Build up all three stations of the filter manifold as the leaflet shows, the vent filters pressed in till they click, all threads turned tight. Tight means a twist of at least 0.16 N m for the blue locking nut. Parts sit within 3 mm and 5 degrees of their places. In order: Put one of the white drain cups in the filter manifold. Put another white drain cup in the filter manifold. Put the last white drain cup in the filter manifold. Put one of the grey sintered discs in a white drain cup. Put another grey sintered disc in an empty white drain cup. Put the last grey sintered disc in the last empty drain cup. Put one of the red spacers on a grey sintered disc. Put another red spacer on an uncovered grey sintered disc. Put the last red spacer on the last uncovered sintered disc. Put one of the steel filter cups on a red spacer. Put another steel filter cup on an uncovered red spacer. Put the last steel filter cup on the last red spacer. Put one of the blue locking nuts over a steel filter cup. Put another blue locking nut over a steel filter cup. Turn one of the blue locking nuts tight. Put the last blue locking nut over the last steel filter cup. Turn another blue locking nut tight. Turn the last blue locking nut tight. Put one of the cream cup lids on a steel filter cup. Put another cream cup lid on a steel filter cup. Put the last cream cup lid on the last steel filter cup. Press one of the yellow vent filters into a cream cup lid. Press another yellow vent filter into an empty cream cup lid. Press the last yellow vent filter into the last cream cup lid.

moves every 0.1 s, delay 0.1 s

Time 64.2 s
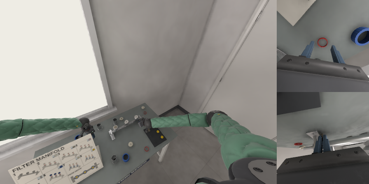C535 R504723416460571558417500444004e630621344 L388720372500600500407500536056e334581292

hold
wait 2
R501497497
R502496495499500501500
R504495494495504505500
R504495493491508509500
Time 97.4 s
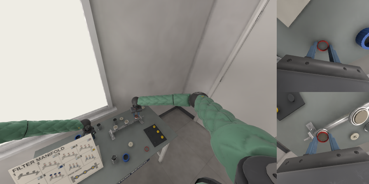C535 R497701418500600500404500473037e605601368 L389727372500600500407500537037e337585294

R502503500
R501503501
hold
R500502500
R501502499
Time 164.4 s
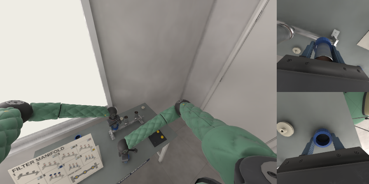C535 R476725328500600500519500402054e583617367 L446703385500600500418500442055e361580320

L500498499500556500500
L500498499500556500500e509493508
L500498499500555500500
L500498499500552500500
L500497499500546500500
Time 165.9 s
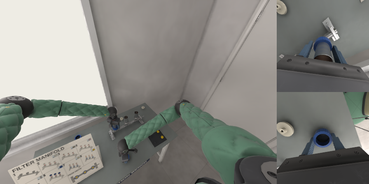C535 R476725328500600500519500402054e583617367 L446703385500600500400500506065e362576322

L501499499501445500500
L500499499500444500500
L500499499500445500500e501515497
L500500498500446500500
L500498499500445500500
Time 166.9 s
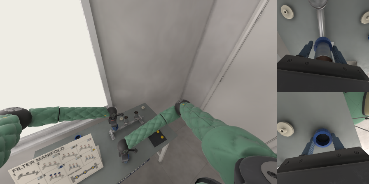C535 R476725328500600500519500402054e583617367 L446703385500600500535500406065e359587317

L500499499501446500500
L500499498500445500500e502516496
L501499499500444500500
L501499499501446500500
L500499499501446500500e502516495
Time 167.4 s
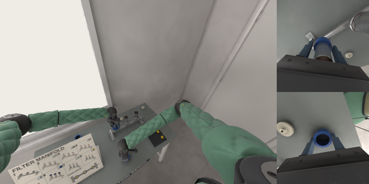C535 R476725328500600500519500402054e583617367 L446703385500600500599500483065e357594313

L501499499500445500500
L501498499500445500500
L501499498500447500500
L500498499500457500484e504513497
L500499499500493500500
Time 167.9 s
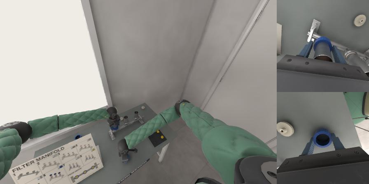C535 R476725328500600500519500402054e583617367 L446703385500600500567500574065e356603308

L500498500500530500500
L500498499500549500500
L500498499500554500500e506487512
L500498499500556500500
L500498499501557500490e506485512
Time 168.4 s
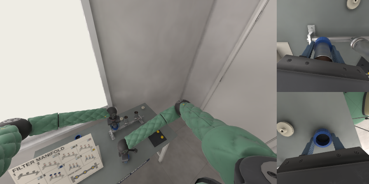C535 R476725328500600500519500402054e583617367 L446703386500600500598500519055e356599310

L500498499501556500500
L500498499500555500500
L500498499500556500500
L500498499500555500500e507488510
L500498499500556500500
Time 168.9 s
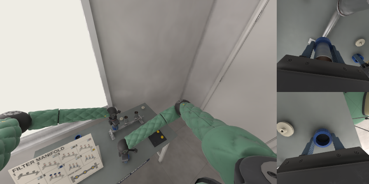C535 R476725328500600500519500402054e583617367 L446703386500600500557500418055e358589316

L500498499500556500500
L500498499500554500500
L500498499500555500500e509491510
L500498499500555500500
L500498499500556501500
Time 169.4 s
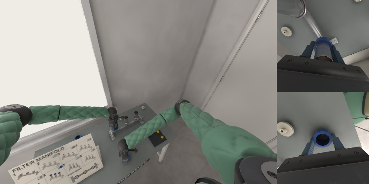C535 R476725328500600500519500402054e583617367 L446703386500600500468500405055e359584318

L500498499500555501500
L500498499500555500500e509492509
L500497499500556500500
L500497499500555500500
L500497499500556500500
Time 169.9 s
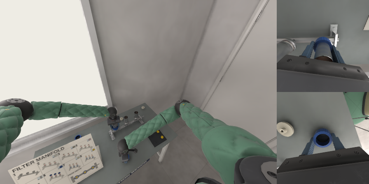C535 R476725328500600500519500402054e583617367 L446703385500600500402500480055e362578321

L500497499500555500500e509493508
L500497499500553500500
L500497499500548500500
L500497499500529500500
L500497499500509500500
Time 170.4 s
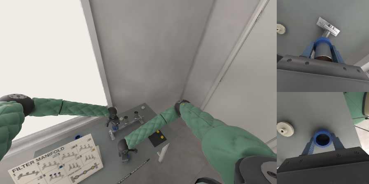C535 R476725328500600500519500402054e583617367 L446703385500600500427500568055e364573324

hold
hold
L500497499500500500510
L500497499500499500500
hold
L500497498500498500500
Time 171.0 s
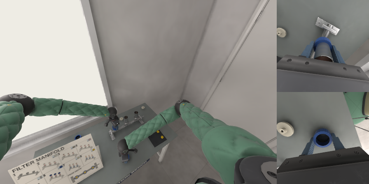C535 R476725328500600500519500402054e583617367 L446703385500600500429500570065e364573324

L500492498
L501486499500499500500
L501486499500499500500
L500489499500498500473
L500492499
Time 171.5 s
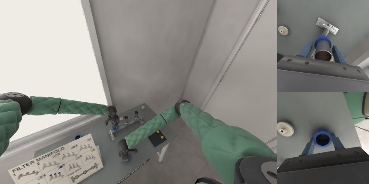C535 R476725328500600500519500402054e583617367 L446698385500600500427500568065e362570323

hold
L500499499500499501500
L500499499500499501497
L500499499500499500500
L500499499500499500509
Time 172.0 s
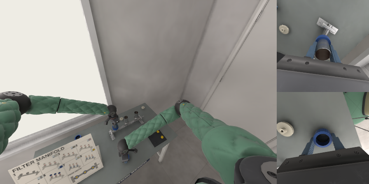C535 R476725328500600500519500402054e583617367 L446697385499600500426500567040e363569324

hold
L500499499500496500500
L500499499501478500500e502505501
L501499499501458500500
L501498499500451500500
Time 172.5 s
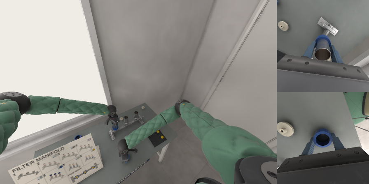C535 R476725328500600500519500402054e583617367 L446697385500600500416500554049e362569323

L500498498500450500500
L500499498500449500500e500511498
L500499498500448500500
L501499499500448500500
L501499499501452500489
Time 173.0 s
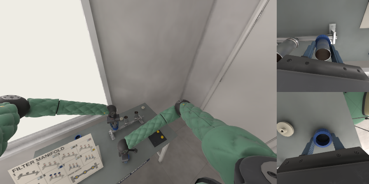C535 R476725328500600500519500402054e583617367 L446697385499600500407499463049e361574321

L500499499501469500500
L500499499500488500500
L501498499500498500497
L501498499500500500525
hold
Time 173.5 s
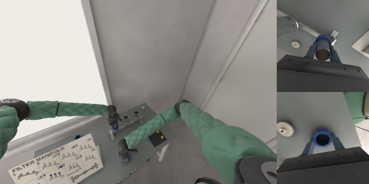C535 R476725328500600500519500402054e583617367 L446697385499600500435500424040e359577320

L500498499500499500500
hold
L500500499500499500500
L501506499e507507504
L501511499500499500500e508510504
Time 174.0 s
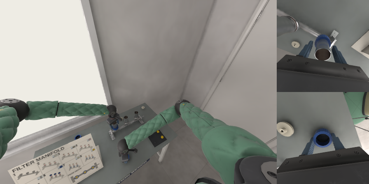C535 R476725328500600500519500402054e583617367 L446698386500600500436500423065e360577320

L501511499500498500500e507511503
L500510499500499500484
L500505499
hold
L500498499501501500500
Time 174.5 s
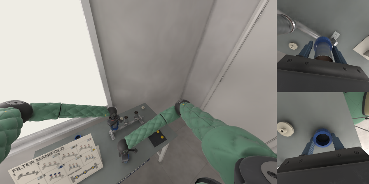C535 R476725328500600500519500402054e583617367 L446703385500600500437499422056e361580320

L501498499501503500500
L501498499500510500500
L501498499500518500500
L500498499501522500490
L500498499500522500500
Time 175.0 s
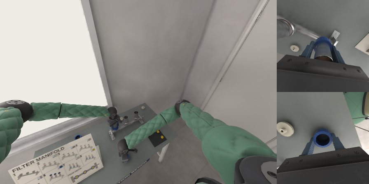C535 R476725328500600500519500402054e583617367 L446703386500600500425500434056e361579321

L500498499500514500500
L501499498500507500500
L501499498
hold
hold
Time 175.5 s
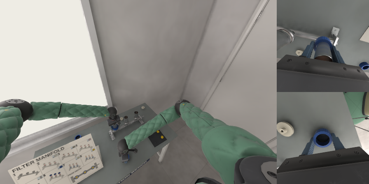C535 R476725328500600500519500402054e583617367 L446703386500600500416500446055e361578321

hold
R501492500500498500500 L501498498500502500512
R501484503500496500500
R503478514500490500500 L501497498
R506476524500485500500 L500495499
R508476532500482500500 L500490499
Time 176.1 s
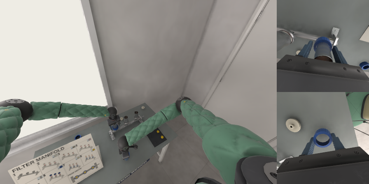C535 R477719332500600500530500405054e584612369 L446703385500600500415500447067e361578321

R509478534500481500500e506464513 L500482499
R509479535500481500500 L500468499
R509479535500482500500 L500458499e494477499
R508480534500482500500 L498460498500499500500e495479499
R508480534501482500500 L496468497500497500506e496487498
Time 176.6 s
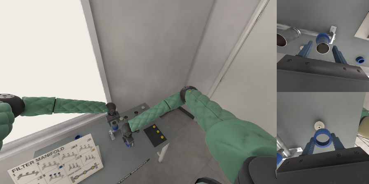C535 R482707351500600499561500421054e589594375 L446688385500600501415500447067e358570320

R508480535501482500500 L482480495500491500500e490493492
R509481535500482499500 L467492494500486500500
R508481534500481499500 L458500492500483500500
R507480535500481500500 L455504491500482500500
R508480535500482500500 L453506490500481500500
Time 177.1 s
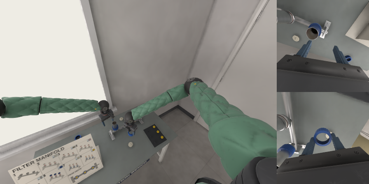C535 R486698371500600500585500447054e593579377 L431683383500600500429500429073e348565312

R508481533501483500500 L456506490500481500500
R508481534501482500500 L457507491500481500500e484505481
R509480535500481500500e500484502 L456507491500482500500
R510480535500481500500e501486501 L455506491500482500500
R509480535500482500500e500488501 L456506491500481500500
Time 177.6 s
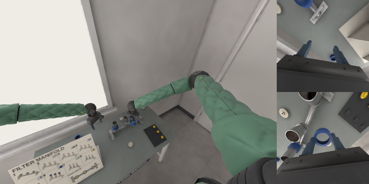C535 R491687393500600500598500483054e599566377 L404687378500600500462500408073e334566294

R509482534500482500500e499492501 L456507491500481501500
R509481535501482500500e498494501 L456507491500482501500
R509482535501482500500e497495501 L456506491500482500500
R509486534500483500500e494498502 L457508491500481500500
R508494527500486500500e493504502 L457511492500481500500
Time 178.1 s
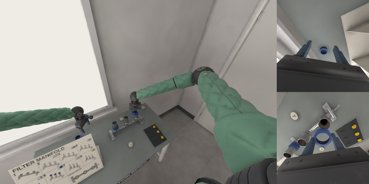C535 R495679410500600500599500513054e601561377 L382691374500600500493500400073e327567283

R506501517500490500500e492509502 L460514492500482500500
R504503509501494500500e489509503 L461518492500482501500
R502504503501497500500e489508503 L465524492500481501500
L472529494501482500500
L479534495501483500500
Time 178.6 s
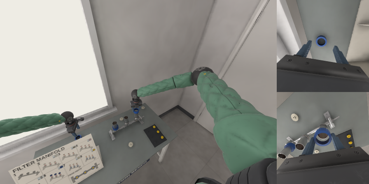C535 R497680418500600500596500527054e601561377 L360703370500600500529500404073e323571274

L489527497500487501500
L496520498500491501500
L500511499500495500500
L501504499501497500500
R501498499499499500500
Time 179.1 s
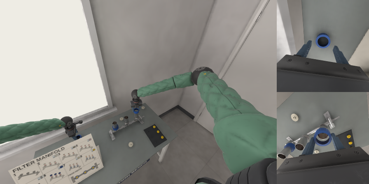C535 R497680418500600500596500527054e601561377 L356715369500600500546500411073e324579274

L501499498
R501499499500500500500
hold
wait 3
R502498498
R503498498 L502498500
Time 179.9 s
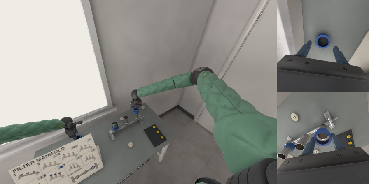C535 R497680418500600500596500527054e601562377 L356716369500600501546500411073e324580274

hold
hold
hold
R501505499 L502504500
R501511498 L502511500
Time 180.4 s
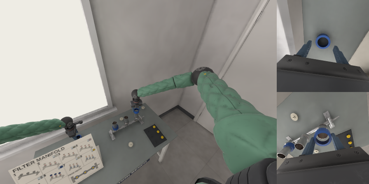C535 R497680418500600500596500527054e601562377 L356716369500600501546501411073e324580274

R501515498 L502518499499500501500
R501517499 L501520499
R502515499 L501515499500500500500
R502513499e490511502 L501508500501500500460
R501517498e486513503 L501502499501500500460
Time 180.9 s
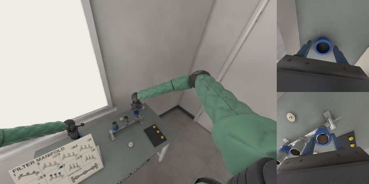C535 R497689417500600500596500527054e599567377 L356725369500600500546500411073e327585277

R501523498e485519502 L501500498500501500460e506505509
R501522499e487521501 L501498499500501500460
R501518500e488516501 L502498500500500500490
R501512499 L501498499500500500490
R501509499 L501498499500500500490
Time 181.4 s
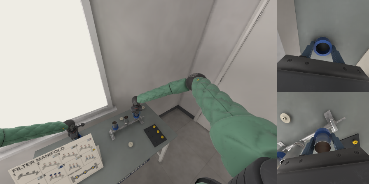C535 R497699417500600500596500527054e596572378 L356725369500600500546500411055e327585278

hold
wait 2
R501502500 L501498500
hold
hold
R501502500501516501500
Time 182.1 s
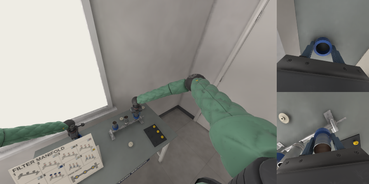C535 R497700418500600500596500527054e595573379 L356725370500600500546500411055e327585279

R501502500501533501500e495508500
R501502500500545500500
R501502500500552500500e496511499
R501502500501555500500
R502502500501556500500e494512500
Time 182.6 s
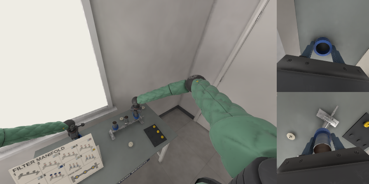C535 R497701418500600500590500456054e596576378 L356726370500600500546500411055e328585279

R502502499500556500500e494511500
R502502499500557500500
R503502499501555500500e494511500
R503502499500555500500
R503502498500556500500e494511500
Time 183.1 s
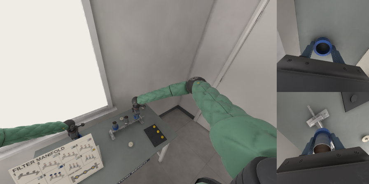C535 R497701418500600500507500400054e598578377 L356726370500600500546500411055e328585278

R503501498500555500500
R503501498500555500500e496511499
R503501497500556500500
R503501497500555500500e495512499
R503501497500554500500
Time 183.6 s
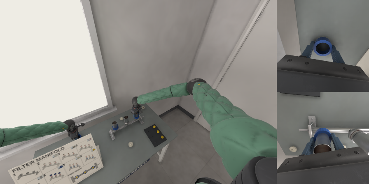C535 R497701418500600500418500443054e599581375 L356726369500600500546500411055e328585278

R502501497500549500500e495512499
R502501496500540500500
R502501496500523500500
hold
hold
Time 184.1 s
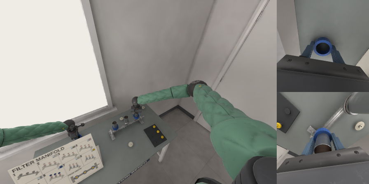C535 R497701418500600501400500508054e601583375 L356725369500600500546500411055e327585278

hold
R501501497
R501501498500503500500
R501501498500519500500e491507501
R501501498500536500500
R501501498500548500500e492512500
